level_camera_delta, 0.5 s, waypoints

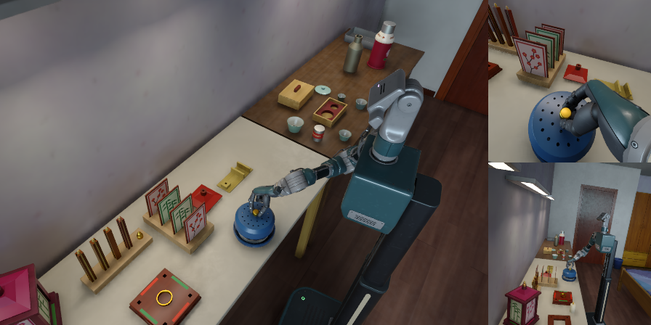R 92 1144 875, -29 89 -35, -78 0 63, 18, tips 14 22 125, 23 55 126, 7 55 125, -10 43 56, -22 42 51. Base. Camera 1270, 3 71 71, 100 -4 0

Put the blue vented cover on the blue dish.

R501526500501500499485t503530491i497484494m498488494r500500500l500500500 B500500500
